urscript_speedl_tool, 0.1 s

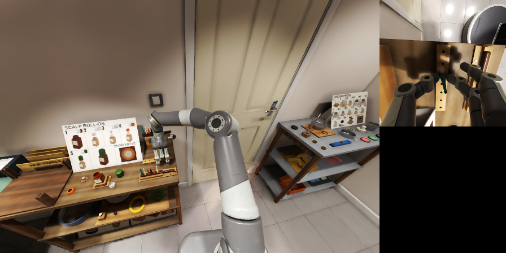R -184 676 562, 2 100 -9, 21 -9 -97, 16, tips 0 -21 176, 30 50 184, 0 19 178, -30 52 184. Base. Camera 722, 0 61 79, 100 0 0

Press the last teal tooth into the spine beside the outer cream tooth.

speedl(in_tool([0.000, 0.000, 0.000, 0.00, 0.00, 0.00]), a=5)
rq_move(236)
set_thumb([0.000, 0.010, 0.000])
set_index([0.000, 0.000, 0.000])
set_middle([0.000, 0.000, 0.000])
set_ring([0.000, 0.000, 0.000])
set_base([0.000, 0.000, 0.00])
